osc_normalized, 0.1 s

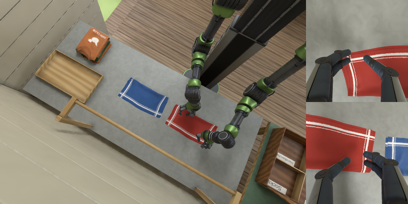R 507 -91 83, 39 -12 -91, 21 -95 22, 30, tips 0 -24 145, 12 23 147, -12 23 146. L 619 109 69, 26 14 -96, -23 -95 -19, 30, tips 0 24 146, 12 -23 146, -12 -23 147. Base. Camera 804 -235 1157, -23 -8 -97, -50 87 5

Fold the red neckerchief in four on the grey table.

[-0.044, 0.027, 0.015, 0.049, 0.086, -0.057, 0.52, 0.000, 0.000, 0.000, 0.000, 0.000, 0.000, 0.000, 0.000, 0.000, -0.024, -0.023, 0.028, -0.042, 0.079, 0.071, 0.52, 0.000, 0.000, 0.000, 0.000, 0.000, 0.000, 0.000, 0.000, 0.000, 0.000, 0.000, 0.000]
